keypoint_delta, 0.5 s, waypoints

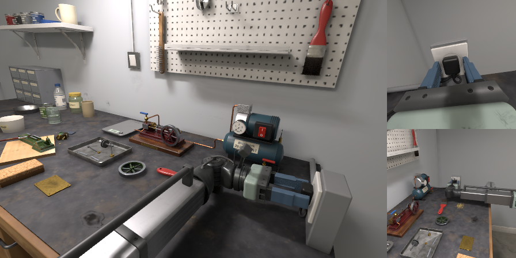R 261 278 362, 88 -8 -47, -47 0 -88, 54. Camera 377, 2 35 94, 100 -5 0

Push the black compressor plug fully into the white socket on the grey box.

R487499506502502507497502496
